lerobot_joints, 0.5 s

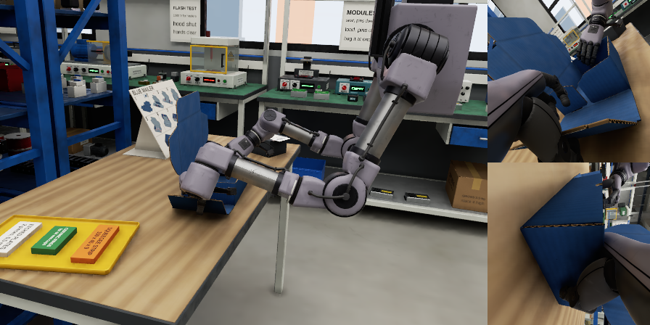R joints 8 -5 102 37 -68 -105, 566 -136 29, 72 1 -69, 4 100 6, 3, tips 13 38 123, 21 55 124, 5 57 125, -12 59 121, -32 64 109. L joints 17 17 89 75 -78 -66, 545 191 42, 18 -42 -89, -34 82 -46, 29, tips 14 -16 108, 24 -76 110, 5 -43 75, -11 -40 66, -27 -38 59. Torso joints 444. Base. Camera 216 1202 498, 19 -93 -30, -98 -21 4
{"right_j1.pos": 7.9, "right_j2.pos": -4.7, "right_j3.pos": 102.0, "right_j4.pos": 37.3, "right_j5.pos": -68.0, "right_j6.pos": -104.7, "right_grip.pos": 3, "right_thumb_x.pos": 13.3, "right_thumb_y.pos": 38.4, "right_thumb_z.pos": 123.0, "right_index_x.pos": 21.2, "right_index_y.pos": 55.5, "right_index_z.pos": 124.4, "right_middle_x.pos": 5.0, "right_middle_y.pos": 57.2, "right_middle_z.pos": 125.1, "right_ring_x.pos": -11.8, "right_ring_y.pos": 59.1, "right_ring_z.pos": 121.4, "right_little_x.pos": -31.6, "right_little_y.pos": 63.7, "right_little_z.pos": 108.7, "left_j1.pos": 17.3, "left_j2.pos": 16.6, "left_j3.pos": 88.6, "left_j4.pos": 74.9, "left_j5.pos": -77.9, "left_j6.pos": -65.6, "left_grip.pos": 30, "left_thumb_x.pos": 14.2, "left_thumb_y.pos": -15.7, "left_thumb_z.pos": 108.4, "left_index_x.pos": 23.5, "left_index_y.pos": -75.8, "left_index_z.pos": 109.6, "left_middle_x.pos": 5.0, "left_middle_y.pos": -43.3, "left_middle_z.pos": 74.5, "left_ring_x.pos": -11.3, "left_ring_y.pos": -40.1, "left_ring_z.pos": 66.4, "left_little_x.pos": -27.0, "left_little_y.pos": -37.5, "left_little_z.pos": 59.5, "t1.pos": 444.3, "forward.pos": 0.0, "left.pos": 0.0, "turn_left.pos": 0.0}

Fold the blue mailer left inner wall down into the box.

{"right_j1.pos": 6.8, "right_j2.pos": -4.5, "right_j3.pos": 100.8, "right_j4.pos": 38.2, "right_j5.pos": -65.8, "right_j6.pos": -107.1, "right_grip.pos": 0, "right_thumb_x.pos": 21.0, "right_thumb_y.pos": 77.1, "right_thumb_z.pos": 100.2, "right_index_x.pos": 19.2, "right_index_y.pos": 35.3, "right_index_z.pos": 114.8, "right_middle_x.pos": 5.0, "right_middle_y.pos": 44.0, "right_middle_z.pos": 118.9, "right_ring_x.pos": -11.1, "right_ring_y.pos": 53.8, "right_ring_z.pos": 119.3, "right_little_x.pos": -32.0, "right_little_y.pos": 64.0, "right_little_z.pos": 108.8, "left_j1.pos": 21.7, "left_j2.pos": 9.6, "left_j3.pos": 99.7, "left_j4.pos": 65.1, "left_j5.pos": -90.5, "left_j6.pos": -53.7, "left_grip.pos": 29, "left_thumb_x.pos": 16.1, "left_thumb_y.pos": -16.9, "left_thumb_z.pos": 108.4, "left_index_x.pos": 23.7, "left_index_y.pos": -76.5, "left_index_z.pos": 109.8, "left_middle_x.pos": 5.0, "left_middle_y.pos": -43.7, "left_middle_z.pos": 74.5, "left_ring_x.pos": -11.3, "left_ring_y.pos": -39.9, "left_ring_z.pos": 66.7, "left_little_x.pos": -27.2, "left_little_y.pos": -37.3, "left_little_z.pos": 59.3, "t1.pos": 443.4, "forward.pos": 0.0, "left.pos": 0.0, "turn_left.pos": 0.0}
